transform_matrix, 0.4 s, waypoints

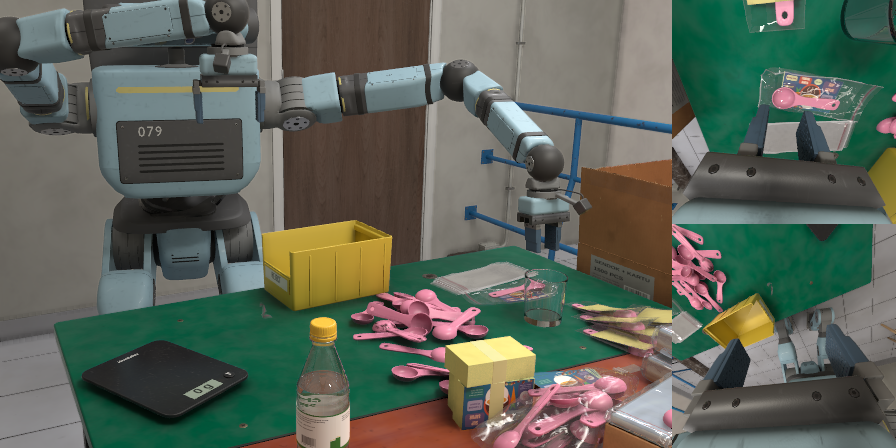R 585 77 396, 0 0 -100, 0 -100 0, 94. L 551 727 105, 10 1 -100, 14 -99 0, 36. Camera 1870 -35 552, -94 22 -27, 23 97 1
right matrix: 1.000 -0.002 0.000 0.585 -0.002 -1.000 -0.001 0.077 0.000 0.001 -1.000 0.396; gripper: 0.094
left matrix: 0.985 0.143 0.095 0.551 0.143 -0.990 0.012 0.727 0.096 0.002 -0.995 0.105; gripper: 0.036

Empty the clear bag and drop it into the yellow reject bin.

right matrix: 1.000 -0.001 0.000 0.585 -0.001 -1.000 0.000 0.077 0.000 0.000 -1.000 0.396
left matrix: 0.982 0.152 0.108 0.563 0.152 -0.988 0.014 0.738 0.108 0.003 -0.994 0.089
